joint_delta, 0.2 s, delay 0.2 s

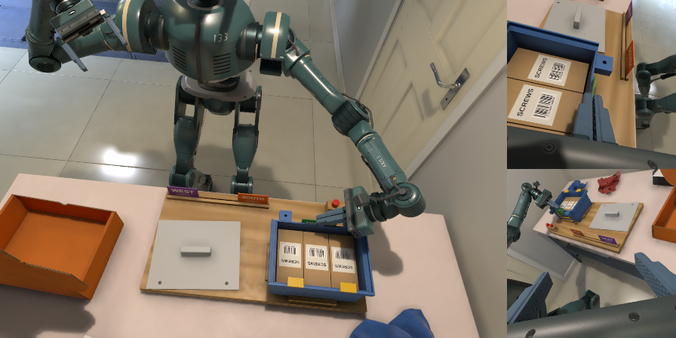R joints 37 65 30 141 -58 91 35, 267 -216 367, 49 68 -54, 67 -69 -26, 110. L joints 64 50 -34 45 -75 107 -90, 533 401 152, 5 -77 -64, -100 -6 0, 1. Torso joints 337. Base. Camera 906 240 868, -57 -4 -82, -14 99 5

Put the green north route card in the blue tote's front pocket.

R500500499500500500500500 L497497498493497496491499 B500500500
